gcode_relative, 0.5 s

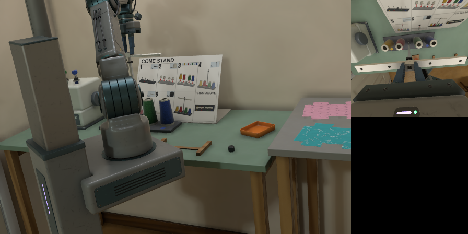R 367 521 336, -12 -7 -99, 49 -87 0, 23. Base. Camera -426 -1098 595, 49 82 -30, 83 -55 -13

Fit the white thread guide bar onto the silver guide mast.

G91 G1 X0.2 Y-0.2 Z-16.1 A0.0 B0.0 C0.0 S44.2
